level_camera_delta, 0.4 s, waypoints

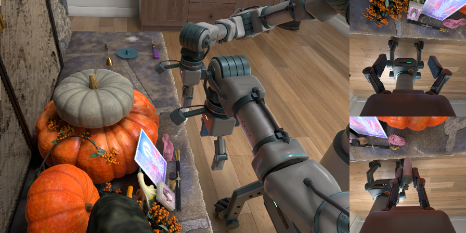R 78 534 703, 0 100 0, -12 0 99, 22. L 122 484 443, 0 100 0, -17 0 99, 96. Base. Camera 737, 5 65 76, 100 -7 0

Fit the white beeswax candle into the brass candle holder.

R500500501500500500479 L500500501 B486381547
